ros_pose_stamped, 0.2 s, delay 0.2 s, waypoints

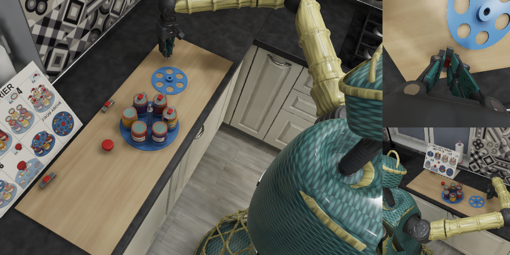R 816 -373 987, 0 0 -100, 39 92 0, 15. Base. Camera 234 544 2036, 22 -51 -83, -84 -54 11
pose: {position: {x: 0.8160, y: -0.3727, z: 0.9866}, orientation: {x: 0.201, y: 0.980, z: 0.001, w: 0.002}}
gripper: {position: 0.0152}
base: {forward: 0.0000, left: 0.0000, turn_left: 0.000}

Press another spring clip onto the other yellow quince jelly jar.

pose: {position: {x: 0.7954, y: -0.2912, z: 1.0320}, orientation: {x: 0.336, y: 0.942, z: 0.001, w: 0.000}}
gripper: {position: 0.0012}
